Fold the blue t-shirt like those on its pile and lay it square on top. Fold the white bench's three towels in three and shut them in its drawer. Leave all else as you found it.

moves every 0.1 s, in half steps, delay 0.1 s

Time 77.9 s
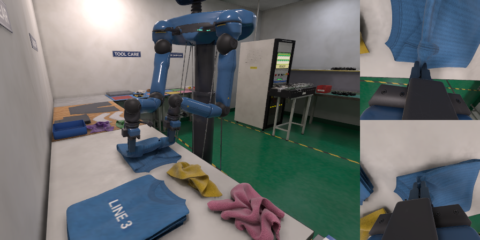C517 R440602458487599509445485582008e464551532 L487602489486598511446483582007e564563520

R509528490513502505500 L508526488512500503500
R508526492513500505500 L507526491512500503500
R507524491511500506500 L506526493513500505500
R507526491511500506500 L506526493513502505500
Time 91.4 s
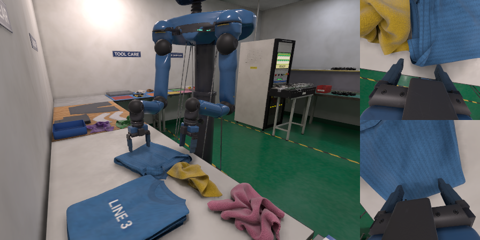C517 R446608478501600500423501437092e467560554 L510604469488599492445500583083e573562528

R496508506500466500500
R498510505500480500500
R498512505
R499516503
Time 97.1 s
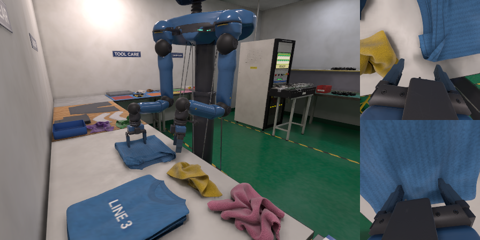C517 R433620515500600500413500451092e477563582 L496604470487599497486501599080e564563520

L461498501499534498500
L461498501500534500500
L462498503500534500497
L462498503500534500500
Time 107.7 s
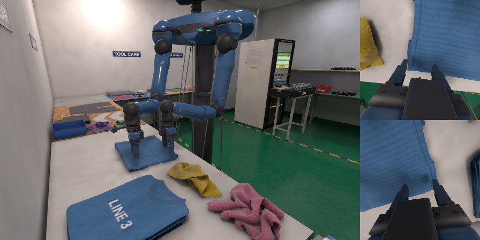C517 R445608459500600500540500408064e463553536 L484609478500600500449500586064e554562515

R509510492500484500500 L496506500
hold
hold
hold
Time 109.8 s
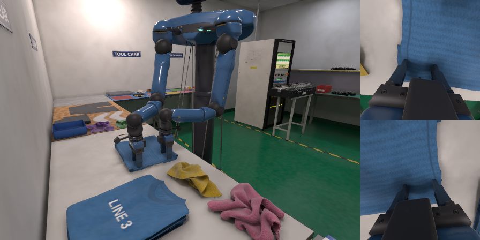C517 R446620460498600503551503414064e464553536 L481620481498600502449497586064e554562515

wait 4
R500506500500500500495 L502506499502500499495
hold
hold
L500506500500500500497
R501506502502500499496
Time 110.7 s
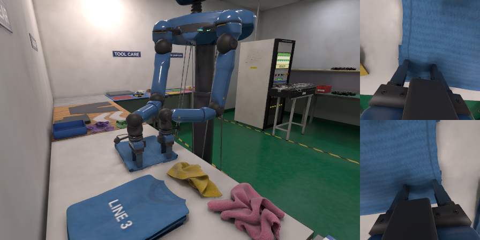C517 R446620460498600502551503414060e464553536 L481620481498600503449497586060e554562515

L501506502502500499500
R500506500500500500495 L501506502502500499495
R497506503 L499506503
R496506506500500500495 L498506505502500499495
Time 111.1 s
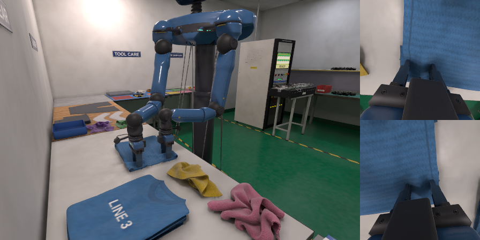C517 R446620460498600503551503414052e464553536 L481620481498600503449496586052e554562515

R497506508 L499506507
R495506509500500500495 L497508508500500500495
R495506509 L497508508
R495506509502500499495 L497506508501500497495
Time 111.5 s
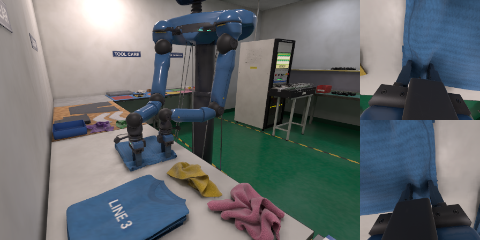C517 R445620461498600502551503414042e464553537 L481620482498600503449496586043e554562515

R495506509 L497506508
R495506509500500500495 L497508508502500499495
R495506509 L497506508
R495508509502500499495 L497506508500500500495
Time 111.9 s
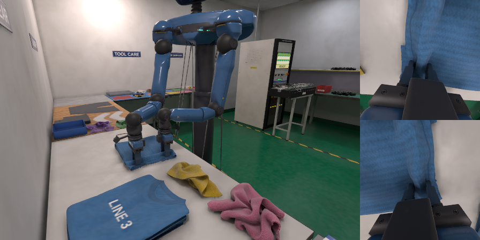C517 R444620462498600502551503414033e464554538 L480620483498600503449497586034e553562515

R496508510 L495508509
R496506510500500500495 L495508509502500499495
R494508511 L495506509
R495508509502500499495 L498508510502500499495
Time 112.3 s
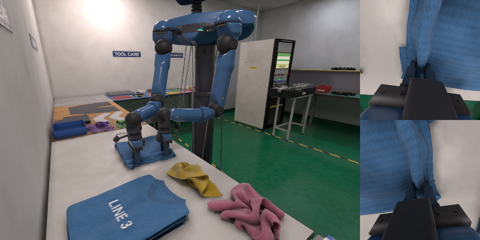C517 R444620464498600502551503414024e464555540 L479620485498600503449497586026e553562515

R497508508 L499508507
R498508505502500499495 L500508504500500500495
hold
R497508503502500499495 L501508502502500499495
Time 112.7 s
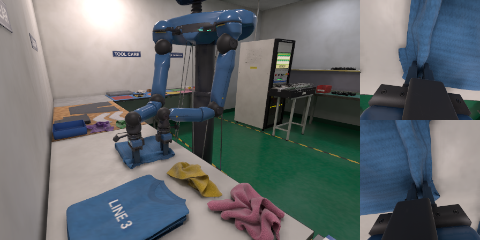C517 R443620465498600502551503414018e464555540 L478620486498600503449497586019e553562516

hold
R499508503501500502495 L501508502501500497495
hold
R499508503502500499500 L503508501500500500496
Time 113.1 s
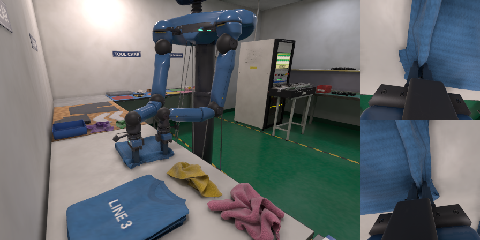C517 R443620465498600502551503414014e464555540 L478620486498600503449497586014e553562515

hold
R499508503502500499495 L502508499502500499496
hold
L503508501501500497505
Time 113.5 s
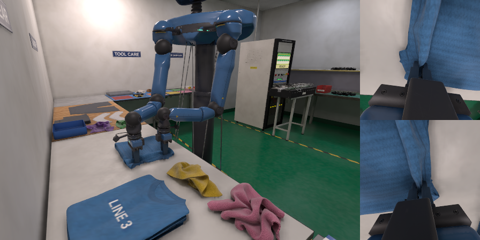C517 R443620465498600503551503414013e464555540 L478620486497600503449496586012e553562516

hold
hold
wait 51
R499506503 L503506501
R499498503e501490502 L503496501e503490501
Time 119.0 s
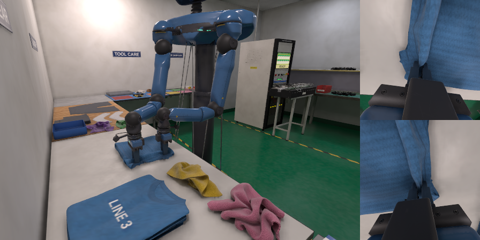C517 R443620465498600503551503414013e464555540 L478620486498600503449496586012e553562515

R499482503e501474502 L502482499e501474502
R499466503500500500505e500462500 L500466500500500500505e500462500
R501452502500500500505e500458500 L501452502e500458500
R500448500e500458500 L501450502e500458500
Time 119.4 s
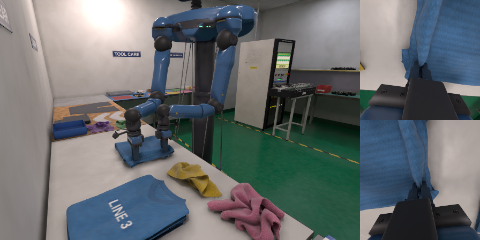C517 R443614465498600503551504414013e464550541 L478614486498600503449496586011e553557516

R500454500e499458498 L501456502500500500505e500460500
R500458500500500500505e500460500 L500458500e500460500
R499460498e500460500 L500460500e500460500
R499464498e500460500 L500464500e498460501
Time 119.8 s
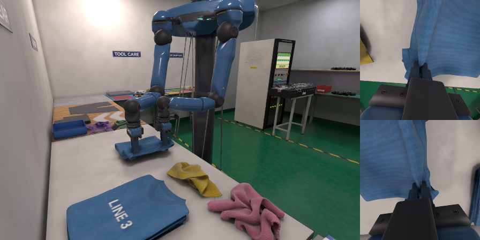C517 R443604465498600503551503414012e464541541 L478604486498600503449496586011e553548516

R500462500e500460500 L500464500e498460501
R500460500e500460500 L500460500e500460500
R500460500e500460500 L503460501e500460500
R500466500e500460500 L503466501e500460500
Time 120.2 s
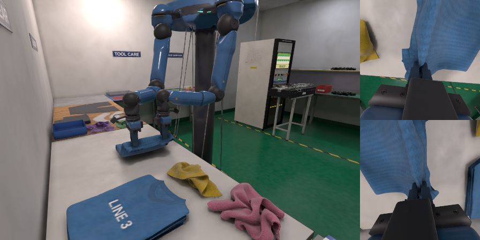C517 R443595465498600503551503414012e464532541 L478595486498600503449496586011e553539516

R500476500e500464500 L500478500e500464500
Re500480500 L500490500e497480499
hold
hold
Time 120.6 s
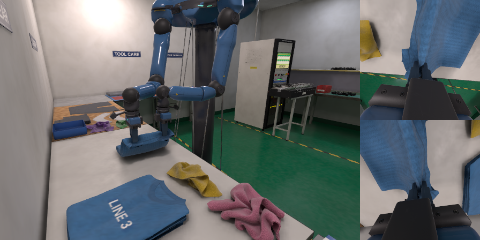C517 R443591465498600503551503414012e464525540 L478591486498600503449496586011e553532516

hold
hold
hold
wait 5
R498472501496502502500 L500474500497500503500
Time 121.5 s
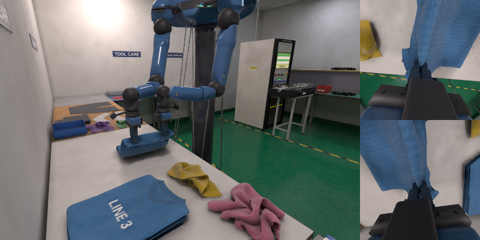C517 R443591465498600503551503414012e464525540 L478591486498600503449496586011e553532516

R498446501494502501500 L500446500493502505500
R497438503494502501500 L501440502492502506500
R497442503494502501500 L501442502492502508500
R496444502492502501500 L500444500494502507500
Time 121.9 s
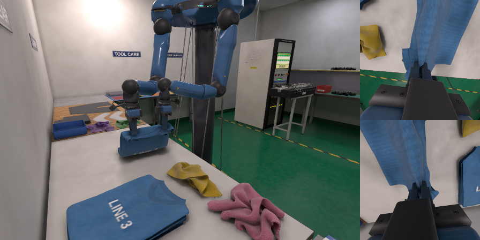C517 R442580465498600498550500413012e464526543 L478580486493600498450498587011e555532517

R496446502493502503500 L497446499494500507500
R496448500494502502500 L497448497494500507500
R496448500494502501500 L497450497492502508500
R496450500492502501500 L497452499492502508500
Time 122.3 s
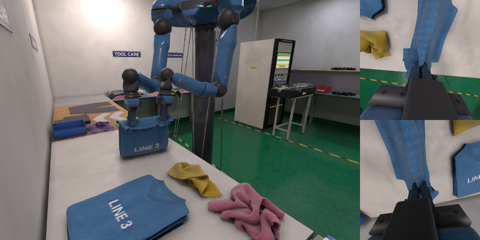C517 R441568466496600493548496413012e464527545 L478568486487599494451499587011e556533517

R496454500492502501500 L497454499492502508500
R494456501494502501500 L497454499492502508500
R494456501494502501500 L497456497494502507500
R493458499492502501500 L496460495494502507500
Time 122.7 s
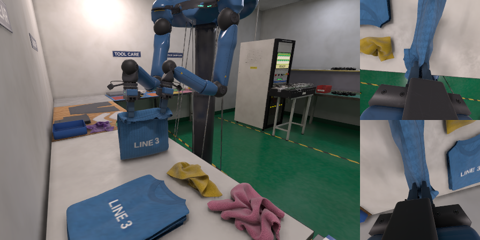C517 R440558466496599487547491412012e464527545 L477558485481597488453502588011e557533518

R493462499492502501500 L496460495492502506500
R495462498491508499500 L496462495491506504500
R493462499488514497500 L497462493489512505500
R491464499486516497500 L498462486488516503500
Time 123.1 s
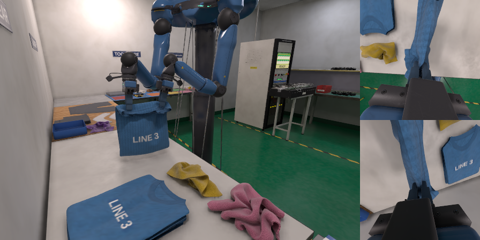C517 R439549465495598480543484411012e463527545 L476549484476596483456505590011e556532517

R491464499486516497500 L498464481488516503500
R490464498488516497500 L501464476488516503500
R490468498488516497505 L501468471487516501500
R490472496486516497500 L502472469487516501500
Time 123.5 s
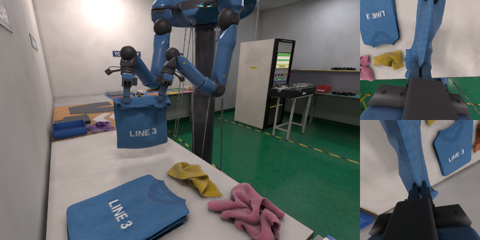C517 R437541465494596471531474409012e463527546 L476541479472593478468513594011e554532516

R490474498486516497500 L502474469488514503505
R494478501488518497500 L501478467488514503500
R497484499488518497500 L502482469489516500500
R499488498490520496500 L500486470488518497500
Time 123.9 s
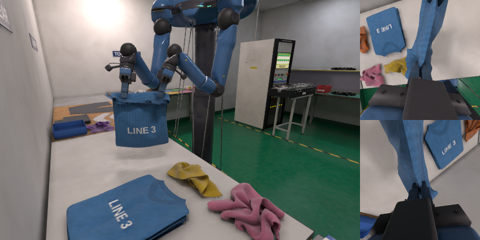C517 R435536465492592462518464408012e462528548 L476536472467591473478520595011e552532515

R500490500491522495500 L499490468486522493500
R502492499493524494500 L499492468487522490500
R503492497493524494500 L499492468487522490500
R503492497493524494500 L500492465487522490500
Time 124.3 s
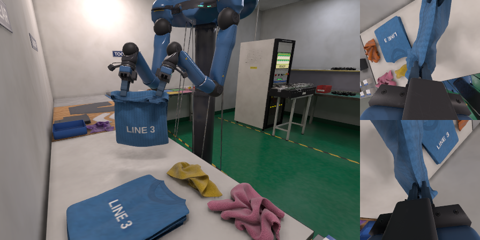C517 R435534464489590458501458409012e463528549 L476534465468590470495530595010e550531513

R504494498495524493500 L500494465487522490505
R506494498495524493505 L500494463486520488500
R506494498493524494500 L500492463485520489500
R507494495493524494500 L501494461487522490500
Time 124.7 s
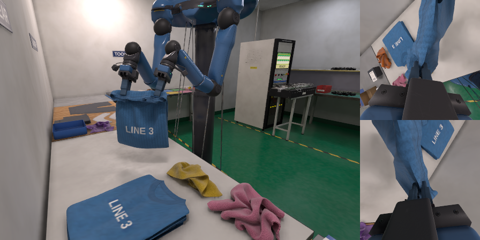C517 R436533463485589457483454413012e464528550 L475533457470589466514539591010e547530510

R507494497493524494500 L500494459487522490500
R509496496493524494500 L500496459487522490500
R511496495495524493500 L502498458487522490500
R513496495495524493500 L501496456485522489500
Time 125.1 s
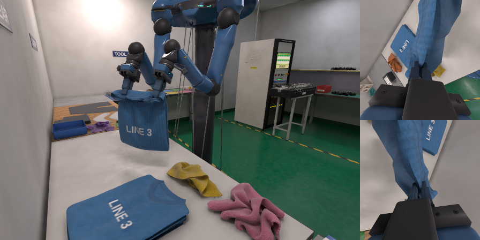C517 R438532463481587455465451420011e466529550 L475532447470588463532546583010e545529506

R513498495494522496500 L500498459487520490505
R506500499497514497500 L500498474493512494500
R503498501
hold
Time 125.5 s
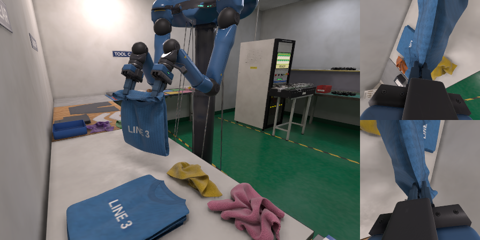C517 R440532462478587456454450427011e467529550 L475532440470587460544550575010e543529503

hold
hold
hold
hold
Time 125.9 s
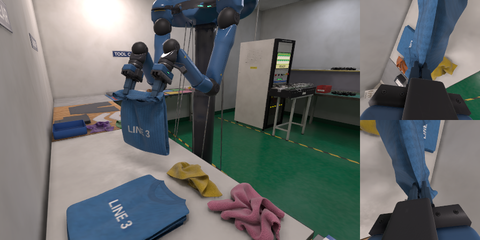C517 R440532462478587455454450427011e467529550 L475532440470587460544550575010e543529503

hold
hold
hold
hold
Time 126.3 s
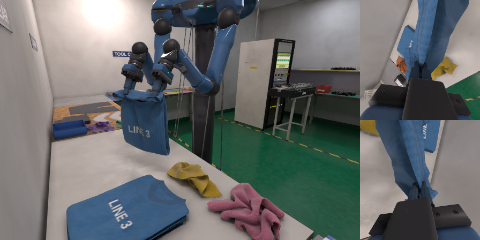C517 R440532462478587456454450427011e467529550 L475532440470587460544550575010e543529503

B501503498
B503510495
B506520491
B509528487
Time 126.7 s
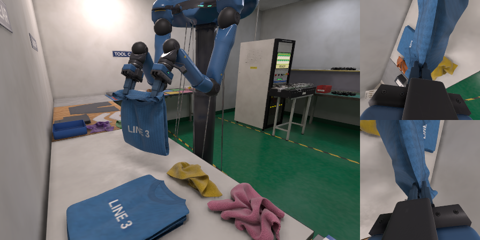C517 R440532461478587455453450427011e468529549 L475532439470587460545550574010e544529502

B511536483
B513543479
R503500497 B515549476
B517553474
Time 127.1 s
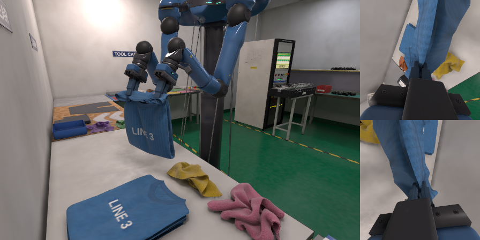C517 R446532452475587457449450430011e478529540 L480532429468587462549550572010e551529489

B519557472
B520561470
B520563469
B521564468
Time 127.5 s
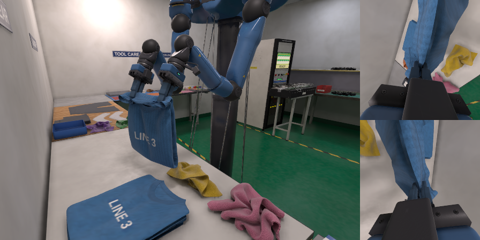C517 R454532439471587459443450435011e493529524 L485532412464587465555550567010e561529467

B521564468
B520563469
B519560471
B519557472
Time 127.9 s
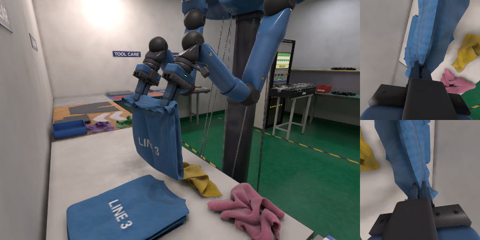C517 R462532423467587463437450441011e509529505 L490532394461587469561550561010e571529441

B517552474
B515546477
B512540480
B510534483
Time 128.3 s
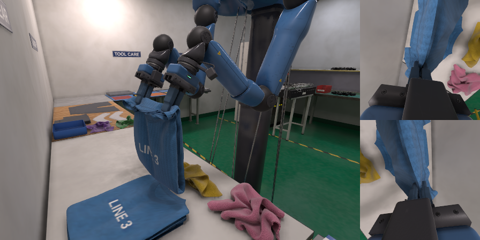C517 R466532411464587465432451446011e520529488 L492532379459587472566550556010e577529419

B508526487
B505517492
B502509496
R499498507498500501505
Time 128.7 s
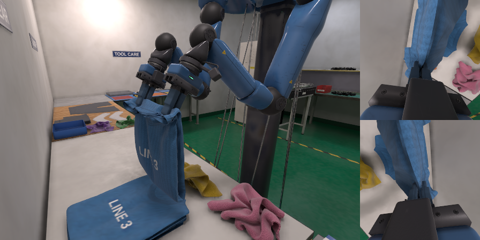C517 R468532405463587467430451448011e525529478 L493532372458587474568550554010e579529408

R499498507
L500498504
hold
hold
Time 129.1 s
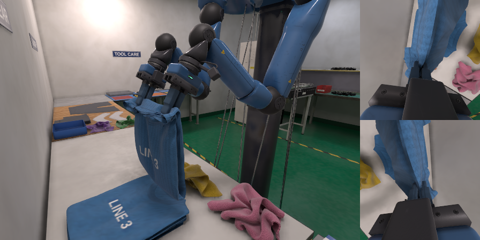C517 R467532406463586466431450448011e525529479 L493532373458587473568550554010e579529407

R501500497502502499500
hold
hold
R501498502
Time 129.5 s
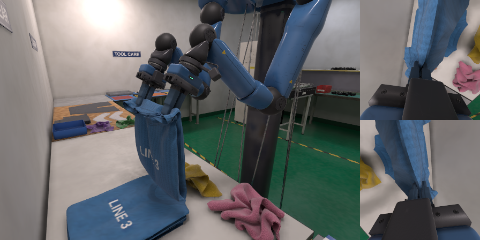C517 R468532405463587467430451448011e525529478 L493532372458587473568550554010e579529407

hold
hold
R500498500
hold
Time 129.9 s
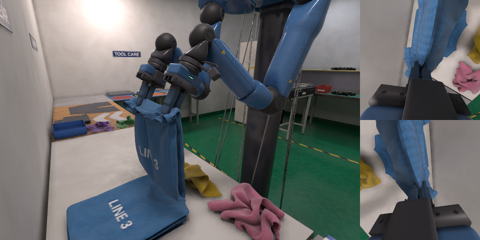C517 R468532406463587467430450448011e525529478 L493532373458587473568550554010e579529407

hold
hold
hold
hold
hold
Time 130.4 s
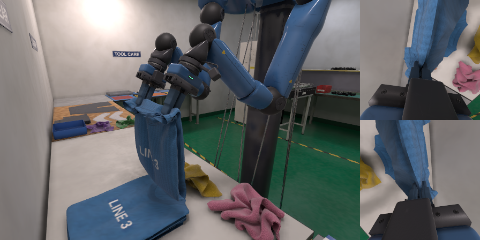C517 R468532405463587467430450448011e525529478 L493532373458587473568550554010e579529407

hold
hold
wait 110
R469498478499500503500 L469498478496500502500
R438498457498500505500 L440498456495500504500
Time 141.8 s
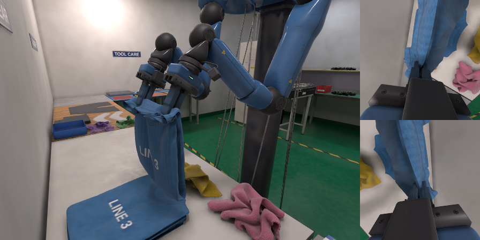C517 R468532405463587467430450448011e525529478 L493532373458587473568550554010e579529407

R429500450496502506500 L431500449495500504500
R431502449496502506500 L429502450495500504500
R434500452496500506500 L434500452493498505500
R438498457494500507500 L440498456493498505500
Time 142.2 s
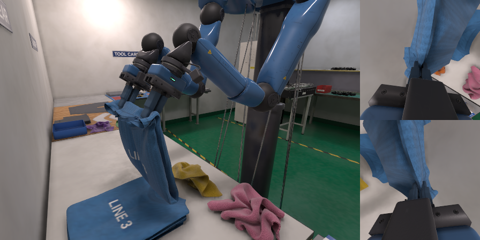C517 R453532395459585466432447449011e518525470 L478532363456585471567553552010e569524402

R442496461494500507500 L443498459493500505500
R445498463496500506500 L446498460494500507500
R447500462496502506500 L447498462494500507505
R449500463496502506500 L447500462493500505500
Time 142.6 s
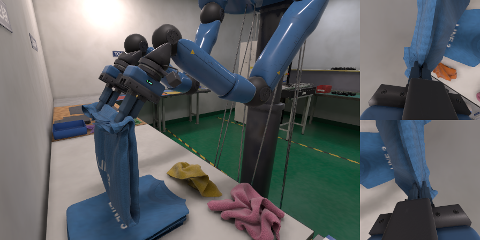C517 R440532386456582463435443451011e510519463 L465532353453582467564558551010e560519398

R450500465497500508500 L452500464493500505500
R454498468495500509500 L455500467493498505500
R459498470494500507500 L459500470493498505500
R462498473496500506500 L462498473493500505500
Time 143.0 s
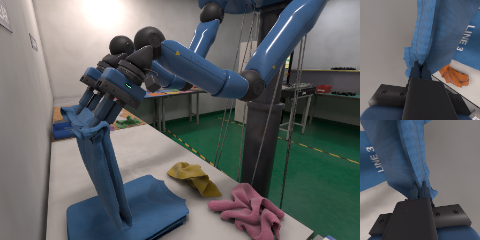C517 R429533378452579461438438452011e505514458 L454533345450578463562562548010e554513395

R465500474496500506500 L465498474495500504500
R466500475496502506500 L468500475495500504500
R469500478496502506500 L471502478493500505500
R474502480496500506500 L474502479494500507500
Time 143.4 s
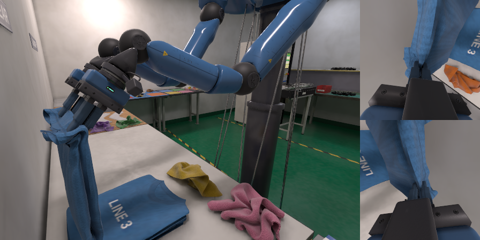C517 R420533372449576459440434454011e501509454 L446533339448576460560566546010e548508392

R477504482496500506500 L477504482
R478506483 L478506483497500503500
R478510483499500503500 L480512483
R479518485499500503500 L480516483
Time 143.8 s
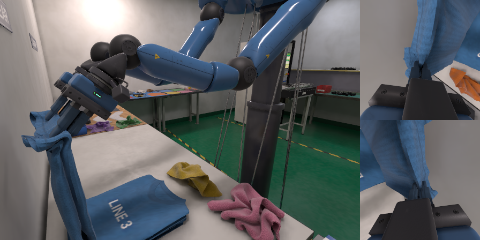C517 R414534367446573458442432455011e498506452 L440534335445573458557569544010e545504390

R481520486 L483522485498498501500
R486522488496500502500 L486522488496498502500
R490520491 L491522493497500503500
R495520498499500503500 L494518496
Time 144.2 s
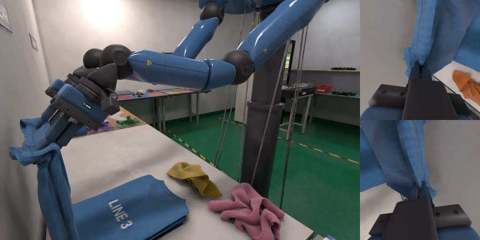C517 R410539364445572457443430456011e495502449 L435539332445572457557570544010e541500388

R500518500 L502518499
R505518502 L505518502
R507516506 L506518504
R509516507 L509516507
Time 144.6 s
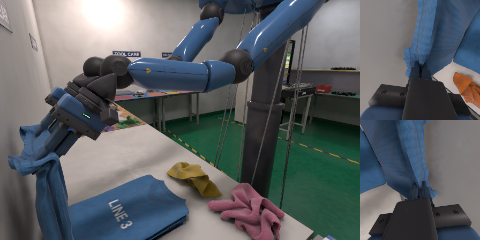C517 R409544364445571457444430456011e495502449 L435544331444571457556571543010e541500388

R510518509 L510518509
R511516511 L513516510
R514516513 L515516511
R519516514 L517516515
